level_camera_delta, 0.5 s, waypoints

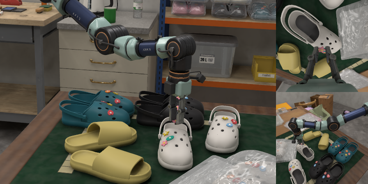R 142 565 1375, 0 100 0, 60 0 -80, 22. Camera 705, 1 33 94, 100 -3 0

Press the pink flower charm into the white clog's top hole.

R501527500500500500478
